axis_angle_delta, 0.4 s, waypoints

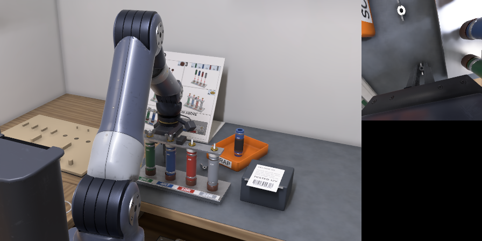R 531 87 14, 0 0 -100, -100 0 0, 13. Camera -504 -400 652, 84 36 -41, 40 -92 1

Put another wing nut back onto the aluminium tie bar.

position: 0.0 -0.1 1.8; rotation: -0.02 0.03 1.00 2.5; gripper: 0.0
